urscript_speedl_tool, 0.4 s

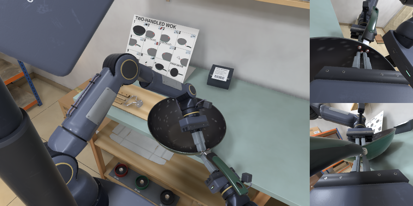R 191 691 461, -44 -7 89, 85 29 44, 7. L 178 677 494, 24 53 -81, -81 -35 -47, 8. Base. Camera 746, 0 67 74, 100 0 0

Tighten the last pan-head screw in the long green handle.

speedl(in_tool([0.000, 0.000, 0.000, 0.00, 0.00, 0.00]), a=5) # right
rq_move(245) # right
speedl(in_tool([0.001, -0.001, 0.004, 0.00, 0.00, 0.00]), a=5) # left
rq_move(242) # left
set_base([0.000, 0.000, 0.000])
